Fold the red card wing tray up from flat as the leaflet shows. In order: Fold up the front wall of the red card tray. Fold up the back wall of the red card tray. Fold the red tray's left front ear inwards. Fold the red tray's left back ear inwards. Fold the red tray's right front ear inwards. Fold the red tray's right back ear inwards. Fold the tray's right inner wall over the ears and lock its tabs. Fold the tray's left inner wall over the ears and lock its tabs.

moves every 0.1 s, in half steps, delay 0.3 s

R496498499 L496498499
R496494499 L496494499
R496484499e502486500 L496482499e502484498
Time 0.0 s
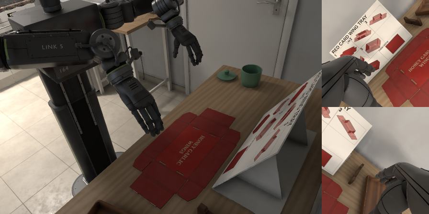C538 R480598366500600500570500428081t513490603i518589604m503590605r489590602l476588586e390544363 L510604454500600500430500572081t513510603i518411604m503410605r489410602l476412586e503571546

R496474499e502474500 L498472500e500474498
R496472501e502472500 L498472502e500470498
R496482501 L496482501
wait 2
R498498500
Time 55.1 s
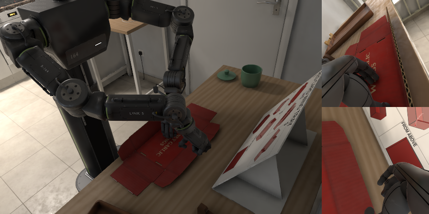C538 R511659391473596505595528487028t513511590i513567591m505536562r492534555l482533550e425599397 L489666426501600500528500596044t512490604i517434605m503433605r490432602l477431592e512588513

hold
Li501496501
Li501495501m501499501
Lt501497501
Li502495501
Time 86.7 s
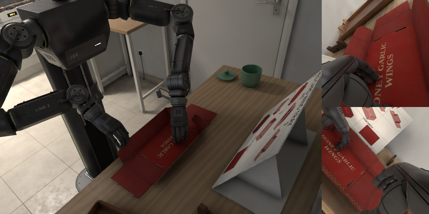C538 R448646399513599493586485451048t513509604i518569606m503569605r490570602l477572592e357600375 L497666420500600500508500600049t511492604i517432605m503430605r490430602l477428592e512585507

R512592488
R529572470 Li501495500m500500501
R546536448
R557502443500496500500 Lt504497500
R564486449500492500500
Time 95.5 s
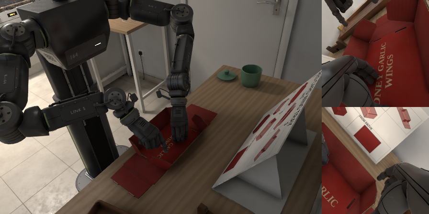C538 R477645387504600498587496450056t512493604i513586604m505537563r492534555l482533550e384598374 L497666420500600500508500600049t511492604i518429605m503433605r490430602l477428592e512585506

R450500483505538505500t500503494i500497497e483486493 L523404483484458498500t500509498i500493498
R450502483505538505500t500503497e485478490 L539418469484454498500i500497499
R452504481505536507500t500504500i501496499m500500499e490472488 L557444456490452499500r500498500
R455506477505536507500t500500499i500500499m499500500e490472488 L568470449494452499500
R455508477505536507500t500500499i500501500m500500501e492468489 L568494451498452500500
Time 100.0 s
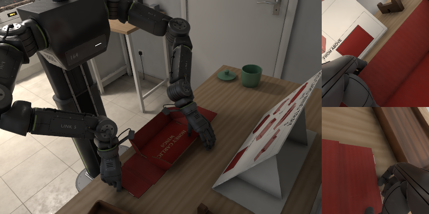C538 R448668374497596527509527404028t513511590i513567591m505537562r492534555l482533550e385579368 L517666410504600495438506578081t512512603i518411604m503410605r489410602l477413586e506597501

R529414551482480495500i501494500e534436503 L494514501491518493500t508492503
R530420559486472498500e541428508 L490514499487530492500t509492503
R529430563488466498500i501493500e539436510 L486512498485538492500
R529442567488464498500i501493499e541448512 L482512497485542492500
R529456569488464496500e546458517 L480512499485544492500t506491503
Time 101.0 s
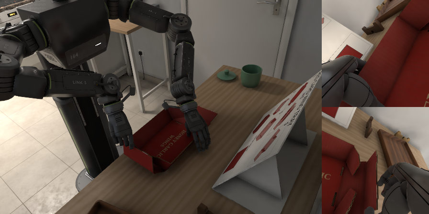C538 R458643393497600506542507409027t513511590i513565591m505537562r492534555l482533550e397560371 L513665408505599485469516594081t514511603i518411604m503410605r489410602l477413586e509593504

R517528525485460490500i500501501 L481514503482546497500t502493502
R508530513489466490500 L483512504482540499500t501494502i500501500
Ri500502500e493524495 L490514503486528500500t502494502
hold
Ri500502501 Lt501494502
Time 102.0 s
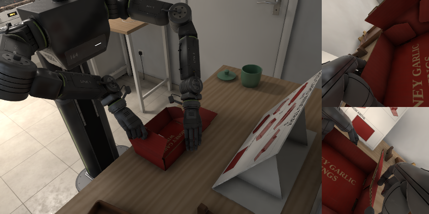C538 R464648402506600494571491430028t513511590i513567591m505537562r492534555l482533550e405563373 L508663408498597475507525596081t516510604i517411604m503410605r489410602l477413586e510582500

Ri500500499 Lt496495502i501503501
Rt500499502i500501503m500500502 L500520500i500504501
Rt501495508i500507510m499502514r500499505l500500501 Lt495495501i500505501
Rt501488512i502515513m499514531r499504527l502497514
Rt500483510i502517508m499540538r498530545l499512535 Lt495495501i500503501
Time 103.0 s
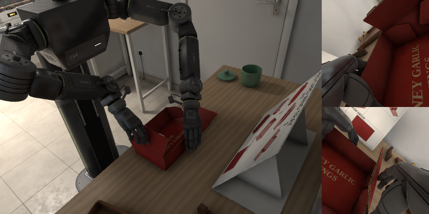C538 R464648402507600494571491430079t513492604i514588604m503578606r490569603l479558592e404564373 L508664408497597475507525596081t515510603i517416605m503410605r489410602l477413586e510582500

R499502504498498498500i504502500
R488504512495492489500i505501499 Lt493494501
R477508521493484477500 Lt492494501i501502500
R475516523492478469500i504500500e458550482 Le496530512
R479522517495478467500e446562480
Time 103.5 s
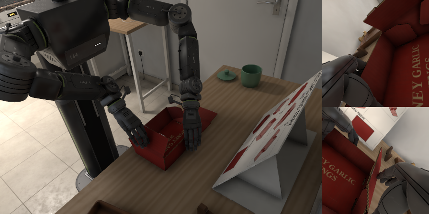C538 R463648402507599493571490430081t513490603i516590604m503590606r490590602l477585587e404564373 L508664408498597474507526596081t514511603i517417606m503410605r489410602l477413586e510582500

R493524507496482473500e454556485 Lt491494501
R507520497494486483500i502498501e465544491 Li501501501
R522514487497490492500e473530494 Li500502501
R535508479498492498500i502497501e478524497 Li501502500
R544506476497492504500e484520498 Lt491493500
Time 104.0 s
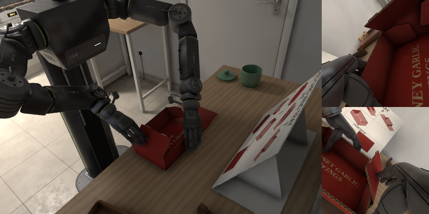C538 R460651404528596491575472440081t512489603i519592603m503590605r490590602l477585587e397573370 L508664408498597474507526596081t514511603i517419606m503410605r489410602l477413586e510582500

R546504478495490509500i501498501e492514499 Li501500500
R542510488494484515500e504510503
R535514497491476519500e512500504 Lt490493500
R525520506495468521500e500504500 Lt489493501i500502501
R515522508499462520500t500502501e488500496 Lt490493501i500502500
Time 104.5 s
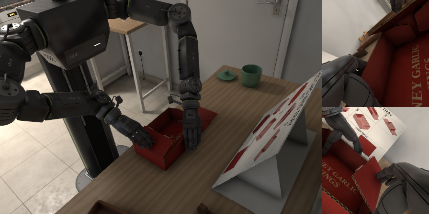C538 R466652401528595490579471446081t513489603i519589604m503590605r490590602l477586587e393578370 L508663408498597474506526596081t513511603i518419606m503410605r489410602l477413586e510582500

R507522509504462517500i500499500e486496496 Lt489493501
R499520506506468513500m502496501e487486494 Lt490493501i500501500
R493518503506472513500i499501499m503494501e487484494 Li500501501
R492516503504472513500t500503500m502493501l500502499e481490493
R486514500503466510500m501493502r500496501e475496494 Li500502500
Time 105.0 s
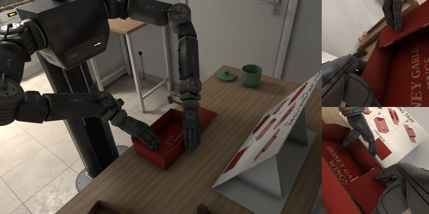C538 R469654402519598492592479466081t513488603i519587605m502594604r489591602l476586587e392578370 L507664408498597474506526596081t513510603i517420606m503410605r489410602l477413586e510582500

R482514497503460510500i499501500m500493502r500494502e469488491 Li501502500
R481514489503456508500t499501500e467484491 Li501500500
R486512486501456506500r500493502e475486494
R492508489502468502500t500499500r500493502
Rt500498500r500492502 Lt489493500
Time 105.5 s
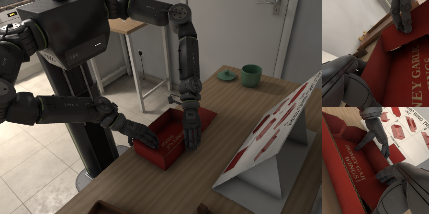C538 R467657402514599497598486489081t513491603i518589604m504589605r489593601l476588586e388576368 L508664408498597474506526596081t513510603i517419606m503410605r489410602l477413586e510583500

Rm499498500
R498504498502498502500m499499500r500493502 Li500500499
Rm499500500
Rm500501500r500493502 Lt488493500
Li500501501
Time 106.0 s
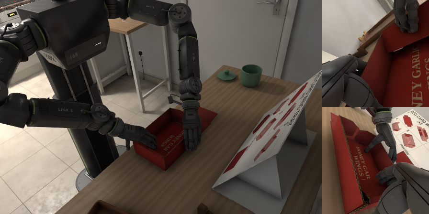C538 R465658401513599500599487506081t513490603i518589604m504587606r489591601l476588586e384574368 L508664408498597475506526596081t513511603i518418606m503410605r489410602l477413586e510582500

R500504498500500502500t500503501i500497501m500499500r500494502l500499500 Li500503502
R505504495499490504500t500510501i500491501m500496499r500498501l500497502 Li500503501
R512504488499474506500r500499500 Li501502500
R519504482499460506500t500507500i500494500m500501499 Lt488492501
R521502479499454506500t500506500i500495500m500502500l500497501 Lt489492501i501499499
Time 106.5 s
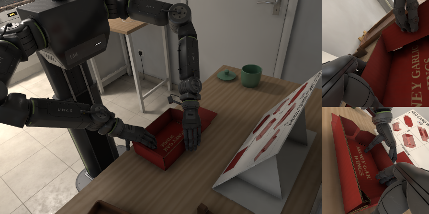C538 R465658400513599501599487507081t513491604i517587605m504587606r490590602l476587586e384574367 L507664408498597475506526596081t513511603i517417606m503410605r489410602l477413586e510582500

R523500479499452506500t500507500i500494500l500496502 Lt490492501i501497499
R525498479497452506500t500507500i500499500l500498501 Lt494493501i501495499
R525498481497452508500t500507500l500499501e569466526 Lt497494501i501494498
R525500483495452507500t500507500l500498501e561482525 Lt498496501i501494498
R520504487495454509500t500507500e551498522 Lt502498501i501495498
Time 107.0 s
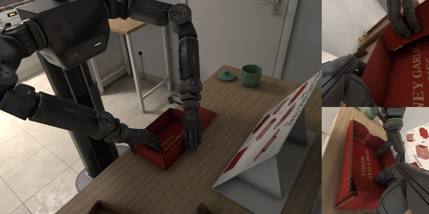C538 R468658397510599503594490532066t513503604i518577605m504587605r490590602l476583588e393565369 L508664407498597474506526596081t506509603i517419606m503410605r489410602l477413586e510583500

R520504489495460507500t500506500l501496502e547502521 Lt504499501i501495498
R517506494495472505500t500505500l501496502e538504518 Lt505500501
R514508500495484505500t500504500l500496502e528504514 Lt507500501i501495498
R511510506495494505500t500504500l500496501e521504511 Lt508501500
R509510507495498505500l500495500e517506509 Lt509502500
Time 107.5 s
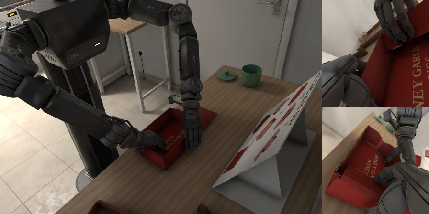C538 R472658394504600503579495561056t513514604i518579605m504587605r490590602l476580590e405561374 L508664408498597474507526596081t504507603i518413605m503410605r489410602l477413586e510583500

R509512507495500505500t500502500l500495500e515506508 Lt510502500i500496498
R509512507t500506499i500494501m500497501r500498501l500504499 Lt512503500
R509512507495500503500 Lt513503500
R507510505495500505500t501507499 Lt514503500
R505508505495500505500t501510498m500498500 L497518504t515504500i500498499
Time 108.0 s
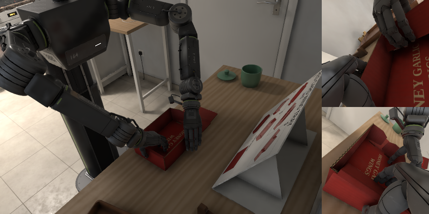C538 R475660394500600500574500567053t513517604i518578605m504587605r490589602l477571592e409561376 L508663408499597474508526596081t506508603i518411604m503410605r489410602l477413586e510582500

R502508500495500505500t501512498 L497512504t516504500i500499500
R500510498t501513497i500498500m500498500e496512497 Lt517504499i500499500
R498510498t501514497i500497500 Lt518505499
R496510497t501514497i500495500m500498500 L495512503t517505499
R497510495t501515497i499494500m500497500l500499501 Lt515504499
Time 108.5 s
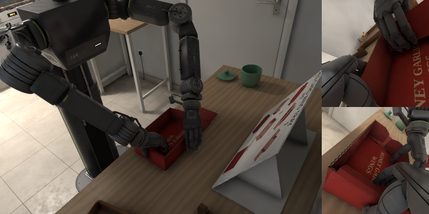C538 R475661394497600497574505567048t513518604i518574606m504583606r490588603l477577591e412561378 L509663408499597474509526596081t508508603i518411604m503410605r489410602l477413586e510582500

R497510495t501515497i499493500m500497500r500499500e493516495
R497510495t501515497i499492500m500496500l500498501e491522493
R497510495t501516496i500491499m500496500l500497501e487520492 Lt508500499
R497510495t502516495i500491499m500496500r500499500l500496500 Lt506499500
R497508495t502517494i500490498m500496499l500496500 Lt504498500
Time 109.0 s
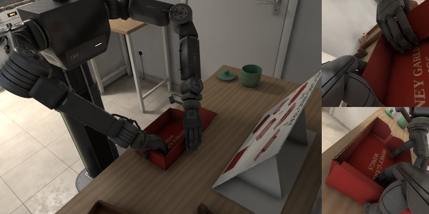C538 R474663393496600496574505567038t513524603i518571606m504579606r490587603l477576591e411563377 L508663408498596473509527596081t518513603i518411604m503410605r489410602l477413586e511582500

R497506495t502516494i500490498m500495499r500499500l500497500 Lt502498501
Rt501516495i499489499r500498500l500498500e493514495 Lt501497501
R500502500t501515495i499490499m500496500l500498500 Lt500496502
Rt501516494i500489498m500497500r500498500l500498500 Lt498495502
Rt501517493i500489497m500496500r500498500l500497500 Lt497495502
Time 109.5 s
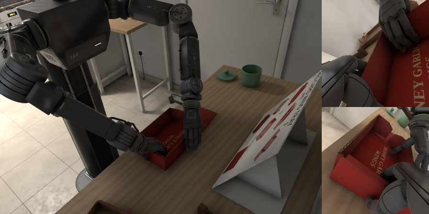C538 R473664391496600496574505567023t514532601i518564605m504572605r490586603l477570592e409566375 L508663408498596473508527596081t520514602i518411604m503410605r489410602l477413586e510583501

Rt502518492i500488497m500496499r500498500 Lt496494502
Rt502518492i499488497r500497500l500498500 Lt495494502
Rt502520491i499487497m500497500l500498500 Lt494493502
Rt502521490i500486496r500497500 Lt493492502
Rt502522489i500485496m500498500r500497500 Lt493491503
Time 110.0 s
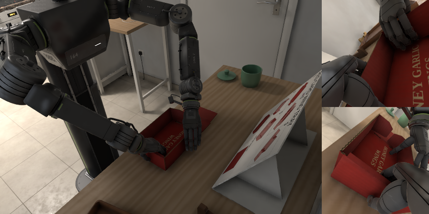C538 R473665391496600496574505567016t514535602i518560604m504566604r490582603l477567592e407567375 L508664408498596473508527596081t519514602i518411604m503410605r489410602l477413586e510583501

Rt503523488i500484495m500497499r500497500l500498500 Lt492491503
Rt503523488i499482495r500496500 Lt492490503
Rt503524487r500496500 Lt491490503
Rt503524487i499481495m500497500r500496500 Lt491489503
Rr500496500 Li501499500
Rr500496499 Lt491489502
Rr500495499
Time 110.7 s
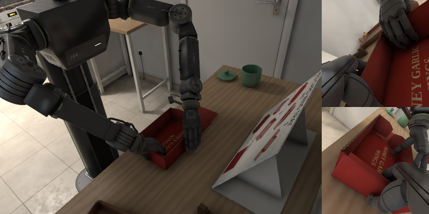C538 R473664391496600496574505567013t513537602i517560605m504564604r490575603l477564592e408567375 L508664408498596474507527596081t516513602i517411604m503410605r489410602l477413586e510583501

Ri500481494r500495500
Rt502524487m500497499r500495500
Rr500495500 Li501501501
Rt502523487r500495499e496506497 Lt498494502
R502500502 Lt499496501
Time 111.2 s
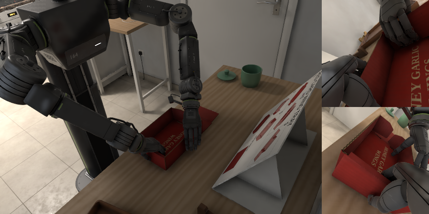C538 R473664391496600496574505567012t513537602i517560605m504563604r490568602l477564592e408567375 L508663408498596474507526596081t510509603i518410604m503410605r489410602l477413586e510583501

Rr500496500 Lt501497501
Lt502498501
R503500505t502523488i500484494m500497499r500496500l500499500 Lt504499501i501500500
Ri500484494r500496499l500499500 Lt505499501
Lt506500501
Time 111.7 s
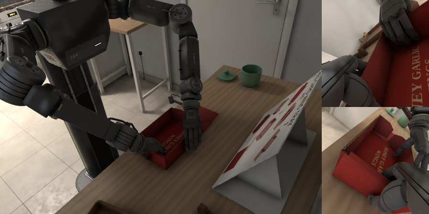C538 R473664391496600496574505567008t514539601i517556604m504562604r490563601l477564592e407567374 L508663408498596473507527596081t507506604i518411604m503410605r489410602l477413586e510583501

Ri499484494l500498500 Lt507501501
Lt507501500
Lt508502500
Rm500499500r500497500l500498500 Lt509503500i500498500
Lt510503500
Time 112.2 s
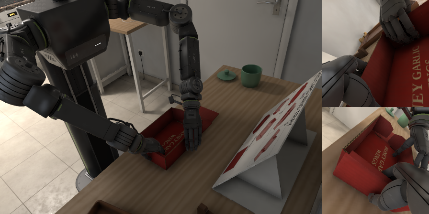C538 R473664391496600496574505567005t514540602i518556604m504560603r490560601l477562592e407567374 L508663408498596473508527596081t508507604i518412605m503410605r489410602l477413586e510583501

hold
Rr500496499 Lt511504499
Rm500499500 Lt512504499
Rt501521489 Lt513505499
R497498506510504499500t500515493i499488496m500501500r500497500e481522491 Lt513505499e497526508
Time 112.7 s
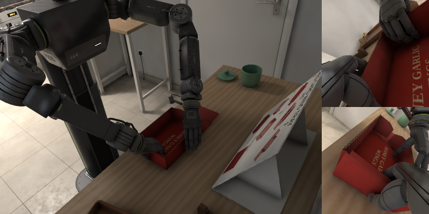C538 R473664391496600496574505567005t514540602i518555604m504559603r490560602l477561592e407567374 L508663408498596473508527596081t508508604i518411604m503410605r489410602l477413586e510583501

R489496506526508500500t499511495i499490497m500502500r500498500 Lt514506499
R485496506534508501500t499509496i499493498m500503501l501499500 Lt514506498
R486498502534504501500t500507497i499494498m500503501l501499500 Lt513505498
R488500500530502502500t502507497i500496499m500503501l501500500
R490502499528502502500i500498500r500499500l499500500
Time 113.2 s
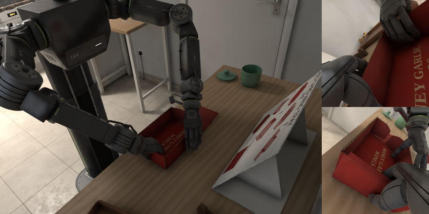C538 R472664392496600504575500566007t512539603i518555604m504560603r490560602l477561592e404569373 L509663408498596473509527596081t512510603i518410604m503410605r489410602l477413586e510583501

R490506497534500505500t505510497l498500500
R490510497539500510500l497499500 Lt507505498
R488516496540500514500t506511497i500499500r500499500
R488520496540500520500t505512495i500498499l499497501 Lt506505498
R490526497532502519500t505513495r500499500 Lt506506498
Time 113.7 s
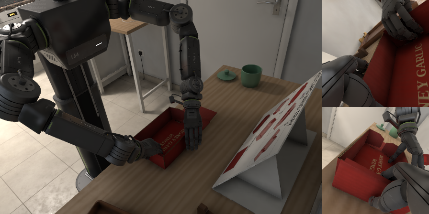C538 R471663393494597522575490566011t509535604i517554604m504564604r490558602l478565591e400577372 L509663408498596473508527596081t516510603i518410604m503410605r489410602l477413586e511583501

R491532495522504515500i500499500r500499500l499496501
R489534494t506514495l498496501 Lt503505498
Rr500499500 Lt502504498
Lt500503499
Rl498496501 Lt501502499
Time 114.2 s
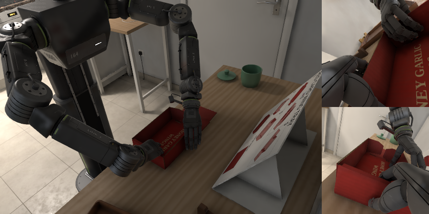C538 R471663394487592538572483567013t508532604i517552604m504564605r490557602l479569591e405584375 L508663409498596473508527596081t518512603i518410604m503410605r489410602l477413586e510583501

Lt501502499
Rt505513496 Lt499501499
R489528494511510510500t505512496l498496501
R491520495501512506500t505503498i500503500r499502500 Lt499500500
R493510495490514503500t504490500i500508501r499505500
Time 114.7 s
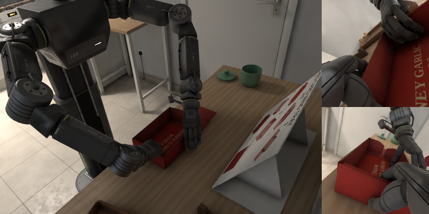C538 R470663394487592537572483568013t508533604i517552604m504564605r490557602l479571590e405585376 L508663409498596473508527596081t517513602i518410604m503410605r489410602l477413586e510583500

R495502495478514499500t504483501i500510501m499500501r499507500 Lt500499500
R497494495470514498500t502483501l498495501
R499490496464510497500t500490500r500503500l499494501e484446488 Lt499497501
R500480498464508495500m500499500l499494501e487444490 Lt499496502
R500460500467506489500e482446487 Lt499495502
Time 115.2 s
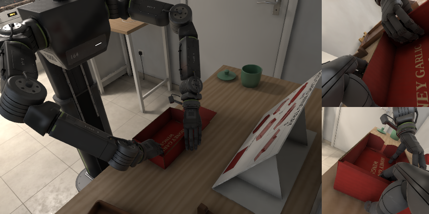C538 R471663393490596527574489566029t513521605i517561605m503564605r489562602l478569591e403581374 L508663408498596473508527596081t518515601i518410604m503410605r489410602l477413586e510583500

R502438502474504486500e471438488 Lt499493503
R502412502482502485500l500500501e467430489 Lt500492503
R502406502487500490500t500501500l500501500e465438491 L502510500496498499500t500492503
R500432502e473460494 L504506501498490500500t498491503
R500464502498500498500e488480498 L508500499500482500500t497491503
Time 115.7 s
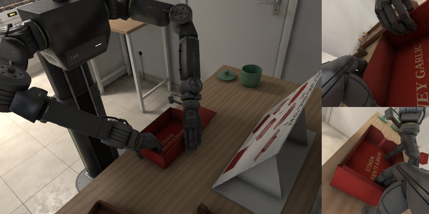C538 R471658392495600505577500564036t512515604i517563605m503563605r489564602l476564592e399569371 L508664408498596474508526596081t517516601i518410604m503410605r489410602l477413586e511583501

Re496496499 L510494499500476500500t497490503
L512482498502470500500t496491502e500534526
L512452500506464501500
L512422502508460501500t498501500
L514400504510458501500t499505499
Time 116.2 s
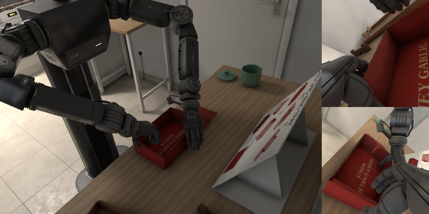C538 R471646392500600500577500564035t513516604i517563605m503563605r489564602l476565592e394560370 L510663408501597475498525597081t515507604i518410604m503410605r489410602l477413586e511585503

L514402504510462501500t499505499
L508434503508474501500t500503499
L504466503504486501500
hold
hold
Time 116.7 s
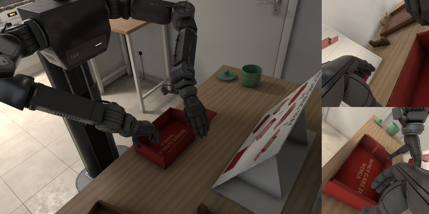C538 R471646392500600500577500564035t513516604i517563605m503563605r489564602l476565592e394560370 L513647408506598482471519594081t513509604i518410604m503410605r489410602l477412586e513582508

hold
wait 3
R495498503 L495498503
L495498505
hold
hold
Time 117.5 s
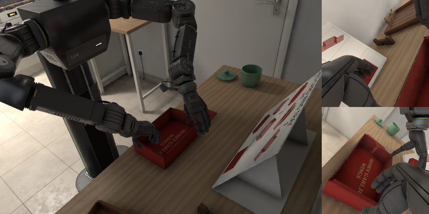C538 R471646392500600500577500564035t513516604i517563605m503563605r489564602l476565592e394560370 L513645408506598484467517593081t513510603i518410604m503410605r489410602l477412586e513580508

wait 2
Li499501500m500501500
Li498501500m500515499r500507501l500501501
Li497500500m500537489r500532497l501517506
Li496500500m501547469r501553476l504543499
Lm502533463r502545460l506551476
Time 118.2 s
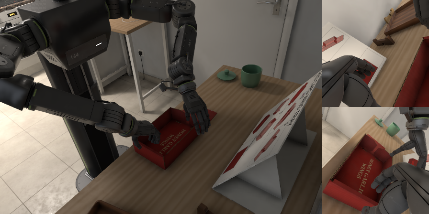C538 R471646392500600500577500564035t513516604i517563605m503563605r489564602l476565592e394559370 L513645409506598484467517593081t513510603i518411604m503411605r489410602l477413586e513580508

Lm501515474r501521460l504533461
Li499500500r500504478l501510468
Lm500502494r500500494l500500487
Lm500500496r501500498
L499498506500498500500t500493501i500503501r501499498l501500497
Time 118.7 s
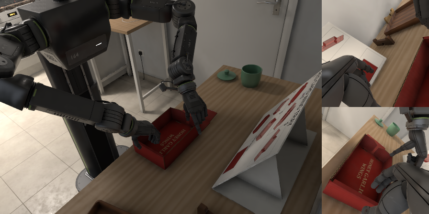C538 R471646392500600500577500564035t513516604i517563605m503563605r489564602l476565592e394559370 L513645409506598484467517593060t513510603i513411604m505463568r491467561l482468559e513580508

L501498524504486503500t500490498i500508501
L502498545505472507500t500487493i500511497m500500499
L503498563509460509500t500487487i500513489e506502531
R501496506 L504498571511456510500t500490489i500511487e506500531
R513496520498504500500 L506498574511456510500t499497494i500506492e505496533
